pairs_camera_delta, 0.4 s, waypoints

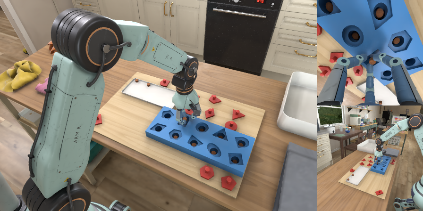R 110 50 870, 13 70 70, -98 -2 20, 18, tips 0 -17 147, 15 8 146, -16 9 147. Base. Camera 1526, -8 -70 -71

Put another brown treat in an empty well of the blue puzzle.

position x=-1 y=+0 z=+1 rotation rx=-0.1 ry=+0.1 rz=-0.1 grip=+3 thumb thumb_x=+0 thumb_y=-3 thumb_z=+0 index index_x=+2 index_y=+1 index_z=+0 middle middle_x=-1 middle_y=+1 middle_z=+0 | base forward=+0 left=+0 turn_left=+0.0
